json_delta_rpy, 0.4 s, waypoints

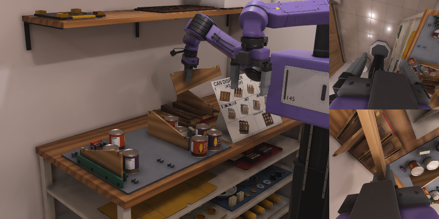R 12 -694 1111, 0 -12 -99, 44 89 -10, 13. L 489 -17 1288, 0 0 -100, 0 -100 0, 94. Base. Camera 1481 620 1599, -67 -67 -31, -71 70 1

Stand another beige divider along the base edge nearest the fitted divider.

{"right": {"position": {"x": -82.5, "y": -49.1, "z": 1.2}, "rotation": {"roll": -6.9, "pitch": -8.6, "yaw": -32.9}, "grip": 0.00}, "left": {"position": {"x": -0.1, "y": 0.4, "z": 0.2}}, "base": {"forward": -0.2, "left": 0.0, "turn_left": 0.1}}
